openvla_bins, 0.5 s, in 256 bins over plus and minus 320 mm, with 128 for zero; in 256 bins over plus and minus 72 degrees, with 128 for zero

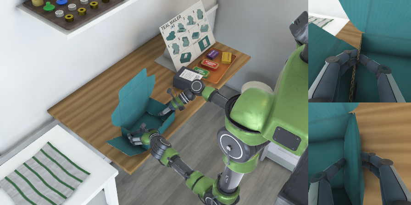R 53 40 1797, -56 34 76, 57 -51 65, 34, tips 0 -41 145, 12 9 147, -12 11 146. L -106 159 1659, -77 0 64, 51 -61 61, 0, tips 0 4 145, 12 -10 146, -12 -11 146. Base. Camera 2221, 0 -70 -71

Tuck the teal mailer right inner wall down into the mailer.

128 128 128 128 128 128 6 128 132 127 128 122 126 128 123 126 128 128 128 128 128 128 0 128 128 128 128 128 128 128 128 128 128 128 128
